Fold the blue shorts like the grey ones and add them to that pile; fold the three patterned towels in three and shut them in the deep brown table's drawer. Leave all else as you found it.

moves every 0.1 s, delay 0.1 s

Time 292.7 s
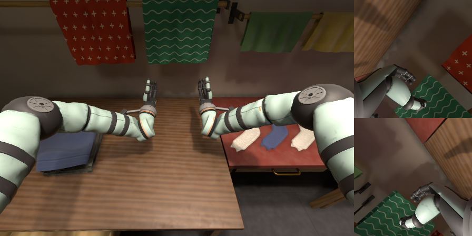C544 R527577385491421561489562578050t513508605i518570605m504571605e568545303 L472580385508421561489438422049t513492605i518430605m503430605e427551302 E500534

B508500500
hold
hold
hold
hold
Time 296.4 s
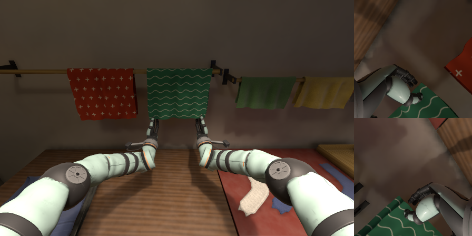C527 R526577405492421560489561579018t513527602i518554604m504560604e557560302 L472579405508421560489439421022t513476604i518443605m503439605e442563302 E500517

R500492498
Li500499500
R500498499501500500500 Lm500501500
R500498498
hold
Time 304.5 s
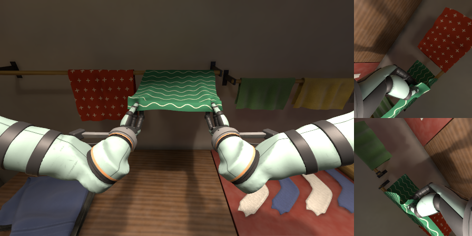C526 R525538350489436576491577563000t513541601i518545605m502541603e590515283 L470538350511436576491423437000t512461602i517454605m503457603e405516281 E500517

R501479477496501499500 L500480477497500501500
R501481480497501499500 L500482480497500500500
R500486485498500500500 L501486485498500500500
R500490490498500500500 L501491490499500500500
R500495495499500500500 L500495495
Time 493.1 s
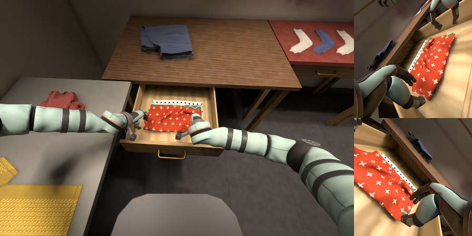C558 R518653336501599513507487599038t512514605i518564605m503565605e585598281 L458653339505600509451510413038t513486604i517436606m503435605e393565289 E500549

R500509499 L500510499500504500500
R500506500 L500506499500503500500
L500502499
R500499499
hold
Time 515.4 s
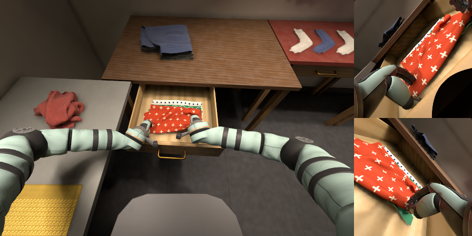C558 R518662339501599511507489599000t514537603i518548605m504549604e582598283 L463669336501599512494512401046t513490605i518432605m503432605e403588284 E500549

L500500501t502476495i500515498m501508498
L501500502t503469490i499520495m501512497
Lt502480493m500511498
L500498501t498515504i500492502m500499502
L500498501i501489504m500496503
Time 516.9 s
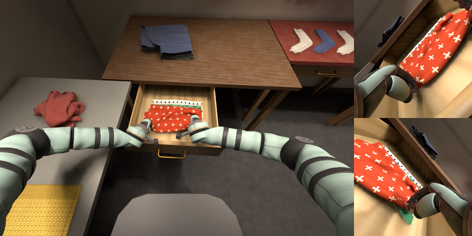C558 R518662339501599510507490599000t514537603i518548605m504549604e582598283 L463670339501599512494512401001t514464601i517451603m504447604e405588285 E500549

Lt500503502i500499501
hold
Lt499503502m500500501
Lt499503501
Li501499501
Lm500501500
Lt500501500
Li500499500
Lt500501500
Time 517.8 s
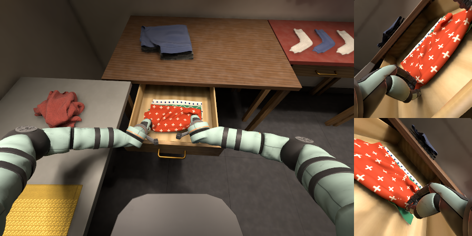C558 R518662339501599510507489599000t514537603i518548605m504549604e582598283 L463670339501599512494512401007t513469604i518450605m504448605e404588285 E500549

hold
hold
Lt500501501
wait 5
Lm500500501
Lt500502500m500499501
Lt500503500i500498501
Lt500504500m500498500
Li500498500
Lt500503500i500498500
Lt500498500i500501500m499500500
Lt501491498i500506499m500503500
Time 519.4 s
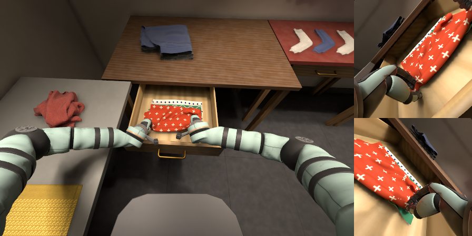C558 R518662339501599511507489599000t514537603i518548605m504549604e582598283 L463670339501599512494512401013t512473604i518448605m504447605e404588285 E500549

Lt502481494i499513496m500506498
Lt503473487i499518492m501509496
L500498500t504471483i499520490m501511495
Lt504473484
Li499520490m500507497
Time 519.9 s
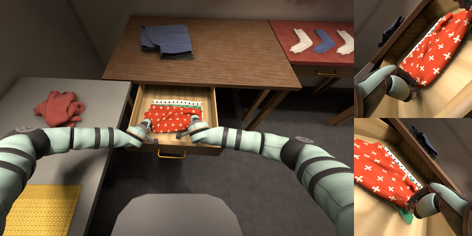C558 R518662339501599510507489599000t514537603i518548605m504549604e582598283 L463670339501599512494512401000t513464602i517453604m504454603e404588285 E500549

Lt504472483i499521489
Lm499507497
Li498522489m500507497
Lt504471483
L501498499m501507497
Lt504470482i498522488
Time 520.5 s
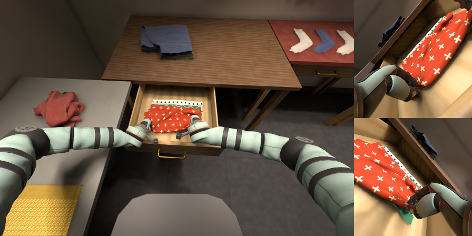C558 R518662339501599510507489599000t514537603i518548605m504549604e582598283 L463670339501599512494512401000t514464603i518454605m504456603e404588285 E500549

Li497523488m500508496
L500497499
R501497499 L500495499
R501496500 L500491500t504469481m500508496
R501496500 L500487501
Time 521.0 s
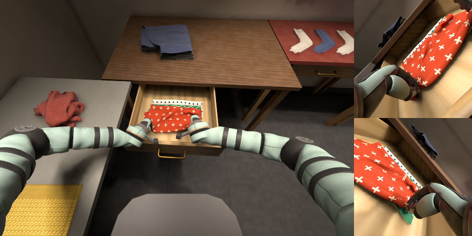C558 R518662339501599511507489599000t514537603i518548605m504549604e583598283 L464669339501599512494512401000t514464603i518454605m504456603e404587285 E500549

R501495500501500500500 L500486501i497523487
R502494500 L500485501i497524487e498490505
R502493501501500500500 L501485502
R502492501 L501486502
R502492501 L501486503m501507496
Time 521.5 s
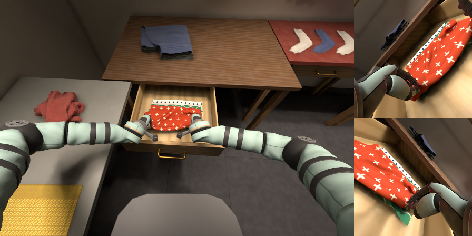C558 R519659340501599512507488599000t514537603i518548605m504549604e584598283 L464662340501599512494512401000t514464603i518454605m503457603e402583287 E500549

R503492502501500500500 L501486504
R503491503 L502487505501500500500
R502490504 L502487505
R502489505 L502487506
R503489506501500500500 L502487508
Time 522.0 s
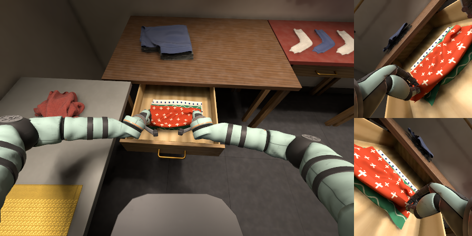C558 R520655342501599513507487599000t514537603i518548605m504549604e585596283 L464655343501599513494513401000t514464603i518454605m503457603e401580288 E500549

R504489507 L502488508501500500500
R503489506 L502490507e503493506
R502490505 L502491506
R502493504 L501493504
R501495502 L500495503
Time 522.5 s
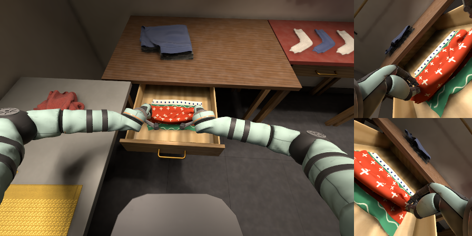C558 R522650345501599513507487599000t514537603i518548605m504549604e587593285 L465650347501599514494514401000t514464603i518454605m503457603e402576291 E500549

hold
hold
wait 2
R501495501501500500500 L501496501
R502492503 L501492504501500500500
R502488506e501491506 L501488507
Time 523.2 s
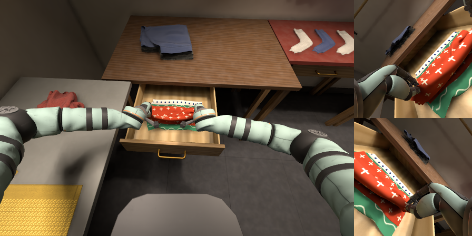C558 R522649346501599514507486599000t514537603i518548605m504549604e587593285 L466649349501599514494514401000t514464603i518454605m503457603e402575291 E500549

R502485509501500500500 L502485510501500500500
R503484511 L502484512
R503485511501500500500 L502485512501500500500
R502486511 L501486512
R502487511501500500500 L501486513501500500500
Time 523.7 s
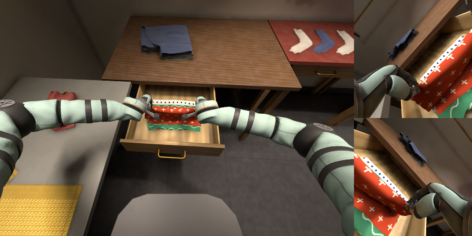C558 R523642352501599515507485599000t514537603i518548605m504549604e588588288 L466642355501599515494515401000t514464603i518454605m503457603e403572293 E500549

R502487512 L501487513501500500500
R502487513501500500500 L502488514502500500500
R502488513502500500500 L502488514e507492507
R502489513 L501489514501500500500
R502490514501500499500 L501489514501500500500
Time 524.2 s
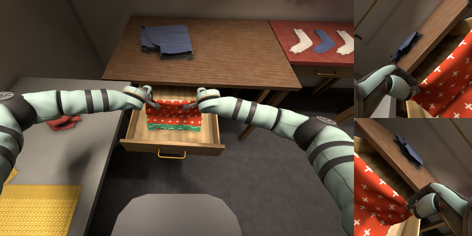C558 R524636359501599517506483598000t514537603i518548605m504549604e587585291 L467636363501598517494517402000t514464603i518454605m503457603e406568296 E500549

R501490515502500499500e494490508 L501489515502500500500
R501490516 L501490515
R501490516 L502491516501500500500
R501491516501500500500 L501492516502500500500
R501494516502500500500 L501493516
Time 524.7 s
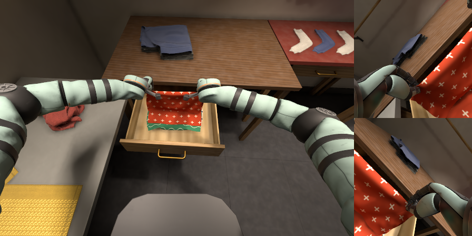C558 R525631368501598519506481598000t514537603i518548605m504549604e584580295 L468631372501598519494519402000t514464603i518454605m503457603e410565299 E500549

R501496516 L501495516
R502498516502500500500 L501498516502500500500
R502500516 L502500516
R501502516 L501502516
R501503514501500500500 L501503514
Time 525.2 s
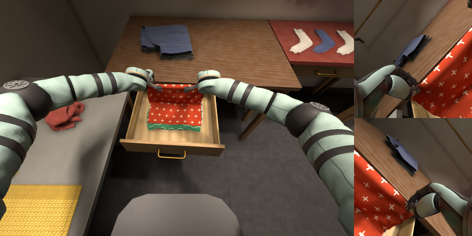C558 R525631378501598521506479597000t514537603i518548605m504549604e580579297 L468631382501598521494521403000t514464603i518454605m503457603e415565301 E500549

R501503511 L501503512501500500500
R501502508 L501503508e513502503
R500501505501500500500 L501502505e511501503
R501500502 L500500502501500500500e507502501
R501499500
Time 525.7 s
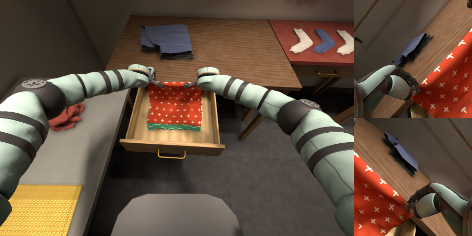C558 R526633384501598522506478597000t514537603i518548605m504549604e575578299 L469633388501598522493522403000t514464603i518454605m503457603e422566303 E500549

hold
hold
hold
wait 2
R500499496 L500499495
R500501492 L500500492
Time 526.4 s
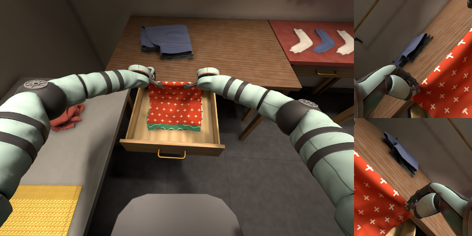C558 R526633385502597522506478597000t514537603i518548605m504549604e574578299 L469633388501597523493523403000t514464603i518454605m503457603e422567303 E500549

R499503487501500500500 L499503487501500500500
R499504484 L499505483
R499505482e507505496 L498506482
R499506482501500500500e506505496 L499506482501500499500
R499507483 L499506483
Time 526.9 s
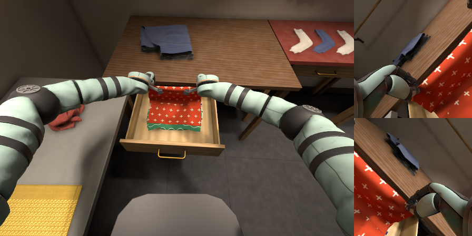C558 R525636378501597523506477597000t514537603i518548605m504549604e578581296 L468636382501597524493524403000t514464603i518454605m503457603e417569301 E500549

R499507483 L499507483
R499506483 L499507483
R499507483501500500500 L499507483
R499507483 L499507483501500500500e495505496
R499507483 L499507483
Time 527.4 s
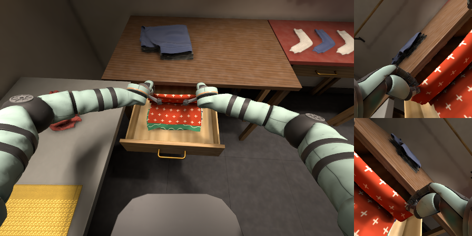C558 R525640369502597525507475597000t514537603i518548605m504549604e582586292 L468640373502597525494525403000t514464603i518454605m503458603e411573297 E500549

R500508484 L499507484
R499509484 L499508484
R499509485 L499509485
R499509486501499500500e501505496 L499510486501500500500
R499511487 L499511487
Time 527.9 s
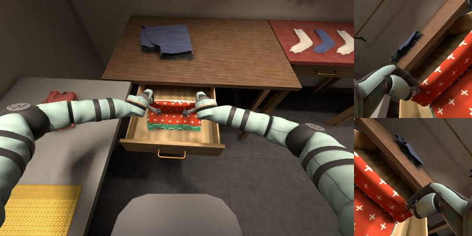C558 R524646361502597525507475597000t514537603i518548605m504549604e584591288 L467646365502597525494525403000t514464603i518454605m503458603e408577294 E500549

R499512488500500500500 L500512487
R500513488 L500512488
R500513488 L500513488
R499513489 L499514489e503508497
R499514490 L499514490
